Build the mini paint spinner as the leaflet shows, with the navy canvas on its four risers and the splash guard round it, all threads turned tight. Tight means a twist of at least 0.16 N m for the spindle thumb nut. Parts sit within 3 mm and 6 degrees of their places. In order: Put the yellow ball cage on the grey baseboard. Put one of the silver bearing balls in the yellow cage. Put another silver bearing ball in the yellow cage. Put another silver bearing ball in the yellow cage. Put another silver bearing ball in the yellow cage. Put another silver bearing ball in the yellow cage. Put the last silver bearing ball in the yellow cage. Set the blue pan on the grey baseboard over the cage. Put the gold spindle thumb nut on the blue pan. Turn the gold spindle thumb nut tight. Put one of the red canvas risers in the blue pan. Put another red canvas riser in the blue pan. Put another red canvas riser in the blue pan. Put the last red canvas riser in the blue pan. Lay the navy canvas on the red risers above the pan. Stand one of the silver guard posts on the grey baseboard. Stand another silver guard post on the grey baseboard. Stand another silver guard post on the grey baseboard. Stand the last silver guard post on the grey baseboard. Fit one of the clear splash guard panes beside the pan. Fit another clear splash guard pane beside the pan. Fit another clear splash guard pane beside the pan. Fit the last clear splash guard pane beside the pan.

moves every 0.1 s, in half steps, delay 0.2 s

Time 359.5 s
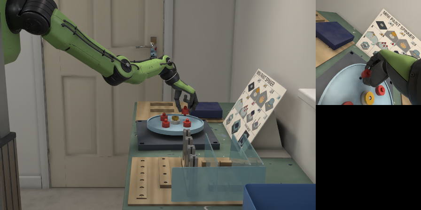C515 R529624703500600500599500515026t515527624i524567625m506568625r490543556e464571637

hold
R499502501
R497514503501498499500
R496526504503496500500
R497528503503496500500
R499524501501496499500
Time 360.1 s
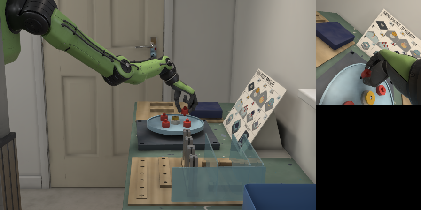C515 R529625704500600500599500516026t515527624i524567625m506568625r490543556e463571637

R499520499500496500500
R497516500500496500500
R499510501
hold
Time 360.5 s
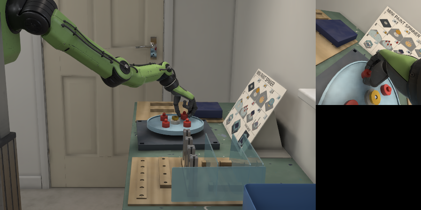C515 R529631704500600502598500519026t515527624i524567625m506568625r490543556e462572637

hold
hold
hold
hold
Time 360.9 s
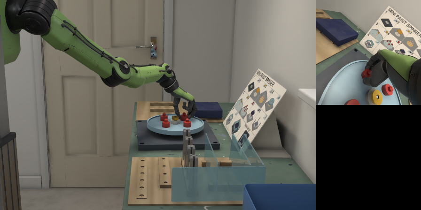C515 R528632704500600502598500520026t515527624i524567625m506568625r490543556e462572638

R500502500
hold
hold
R500502500t501506499i500497499m500497499
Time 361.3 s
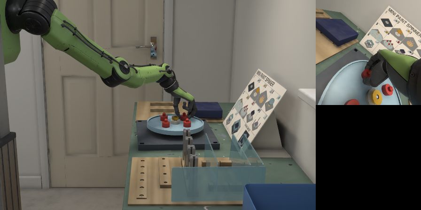C515 R528632704500600502598500520026t515527624i524567625m506568625r490543556e462572638

Rt500502500i500499500m500499500
Rt500499500i500501500m500501500
Rt500498500i500502500m500502500
Rt500497500i500504500m500504500
Rt500497500i500504500m500504500
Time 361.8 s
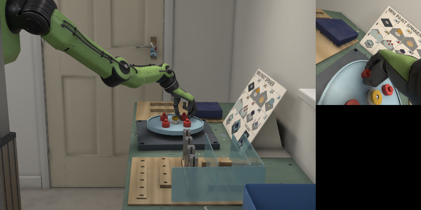C515 R528632704500600502598500520027t515526624i524567625m506568625r490543556e462572638

Rt500497500m500502500r500499502
Rm500501500r500498506
Rr500497507
Rr500498506
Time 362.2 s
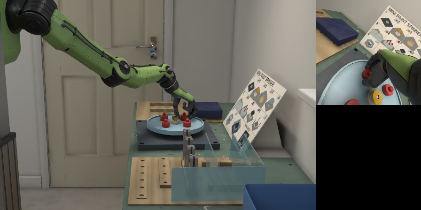C515 R528633704500600502598500520034t515523624i524571625m506572625r490543556e462572638

Ri500501500r500499504
Rr500500503
hold
hold
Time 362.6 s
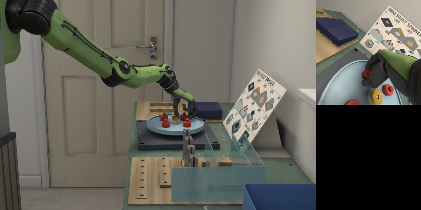C515 R528633704500600502598500520036t515522624i524572625m506573625r490540564e462572638

hold
hold
R500498500
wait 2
Rt500499500
hold
R500488500500502500500t500491500i500508500m500508500
R500468500500506500500t500483500i500516500m500517500
R500452500497506500500t500476500i500523500m500524500
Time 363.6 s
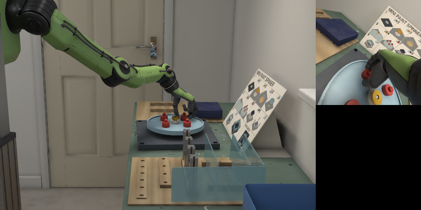C515 R529632704500600502598500520037t515521624i524573625m506573625r490540566e462572638

R500450497493504501500t501477499i499522500m500523500
R499458496489496499500
R499468493484488501500i500506499
R498472491479482503500t500498500
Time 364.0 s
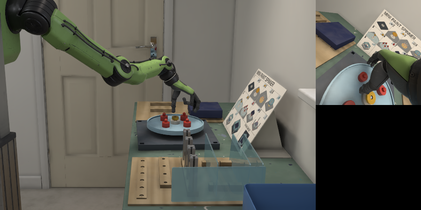C515 R529624704500600500599500516085t515497625i524597626m506597626r490540566e463571637

R495468494476478503500
R490466495474474504500
R486464499474472504500
R480464504476472506500
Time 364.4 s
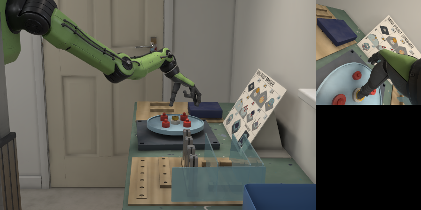C515 R528618702500599487597504526096t515490624i524603625m506603625r490540566e465568639

R474462510478470509500
R469462517478470509500
R462460523481468509500
R453462528482468510500
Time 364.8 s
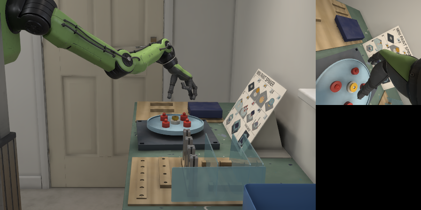C515 R524609702501595467587515546096t515490624i524603625m506603625r490540566e464565643

R447466531484468512500
R446474532485468513500
R446482532487468512500
R449490527487468512500
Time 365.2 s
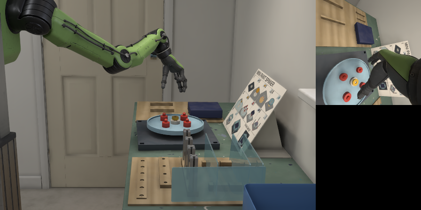C515 R515601707503590456572528563096t515490624i524603625m506603625r490540566e461562649

R452496518484468512500
R460504512482470513500
R469512504481470512500
R475516499481470512500
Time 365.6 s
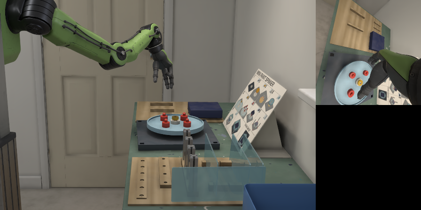C515 R504598712507585447552542575096t515490624i524603625m506603625r490540566e457560656

R481518490481470512500
R485520486479472513500
R488522481479472513500
R491522478481472512500
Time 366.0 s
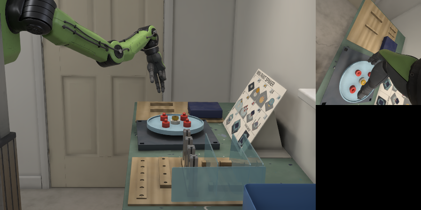C515 R498601711513577438530557577096t515490624i524603625m506603625r490540566e454559659

R494522476479472513500
R497522473479470513500
R500522470481472514500
R502524469481474514500
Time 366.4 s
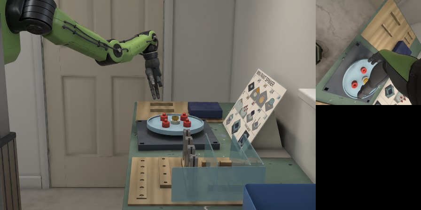C515 R497606707521568430508570571096t515490624i524603625m506603625r490540566e453558661

R502522469481474514500
R503516473485478513500
R503512479490484509500
R501506489494490505500
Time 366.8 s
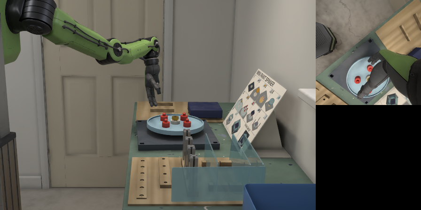C515 R497610700529560426486579559096t515490624i524603625m506603625r490540566e453557661

hold
hold
R500500500
B500500496
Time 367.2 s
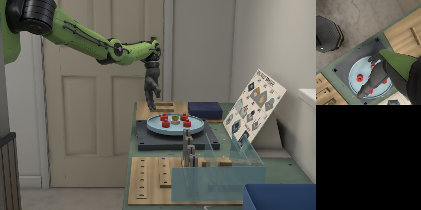C515 R498612697532558425478582553096t515490624i524603625m506603625r490540566e453557661

B500500492
B500500492
B502500497
B506500500
B513500501
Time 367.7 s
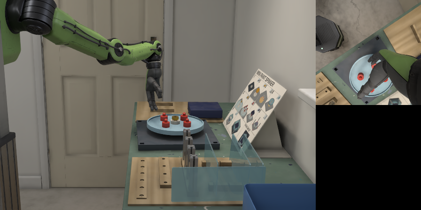C515 R499612695531558425478582554096t515490624i524603625m506603625r490540566e455557659

B520500500
B527500500
B533500500
B539500501
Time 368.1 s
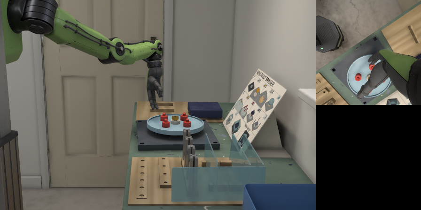C515 R500612698531558425479581554096t515490624i524603625m506603625r490540566e456557664

B544500500
B549500500
B554500500
B558500501
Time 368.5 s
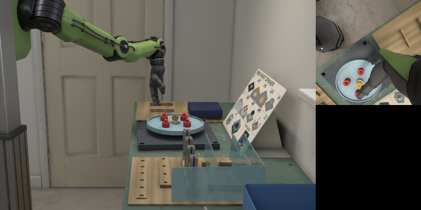C515 R503612716531558425479581554096t515490624i524603625m506603625r490540566e458557680

B563500500
B566500500
B568500500
B570500501
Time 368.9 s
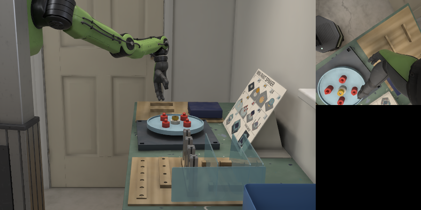C515 R507612737531558425478581554096t515490624i524603625m506603625r490540566e463557705

B573500500
B574500500
B573500500
B573500501
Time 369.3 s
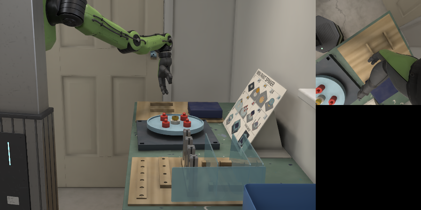C515 R512612770531558425478581554096t515490624i524603625m506603625r490540566e468557735

B572500500
B571500500
B568500500
B566500501
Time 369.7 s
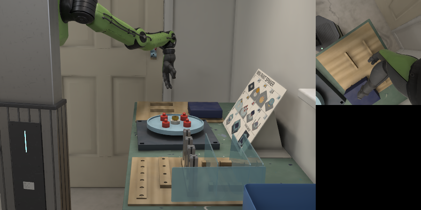C515 R518612802531558425478582554096t515490624i524603625m506603625r490540566e473557766

B563500501
B558500500
B554500500
B550500500
